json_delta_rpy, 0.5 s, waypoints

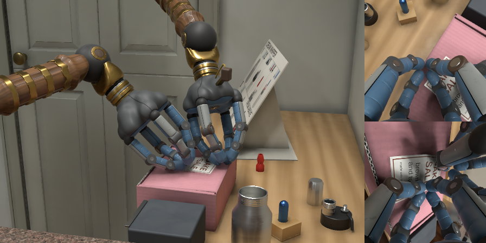R 707 -58 100, 71 -2 -70, 48 -72 50, 7, tips 0 -12 177, 14 0 179, 0 15 179, -13 1 178. L 791 -29 105, 30 -50 -81, -31 -86 41, 12, tips 0 15 179, 15 0 179, -1 -17 180, -16 -1 179. Base. Camera 935 -1013 494, -22 93 -30, 97 23 0

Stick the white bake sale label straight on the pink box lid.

{"right": {"position": {"x": 1.2, "y": -0.9, "z": -5.2}, "rotation": {"roll": -0.2, "pitch": 0.2, "yaw": -0.1}, "grip": 0.09, "thumb": {"thumb_x": 0.0, "thumb_y": -11.2, "thumb_z": 5.2}, "index": {"index_x": -0.2, "index_y": -0.3, "index_z": 0.0}, "middle": {"middle_x": 0.0, "middle_y": 0.2, "middle_z": 0.1}, "ring": {"ring_x": -6.0, "ring_y": -3.2, "ring_z": 3.0}}, "left": {"position": {"x": -2.8, "y": 8.0, "z": -0.2}, "rotation": {"roll": 0.4, "pitch": 0.3, "yaw": 0.0}, "grip": 0.11, "thumb": {"thumb_x": 0.0, "thumb_y": -0.2, "thumb_z": -0.1}, "index": {"index_x": -0.3, "index_y": -0.1, "index_z": -0.1}, "middle": {"middle_x": -1.9, "middle_y": -8.8, "middle_z": 4.2}, "ring": {"ring_x": -4.8, "ring_y": -0.9, "ring_z": 3.2}}, "base": {"forward": -0.1, "left": 0.0, "turn_left": 0.0}}
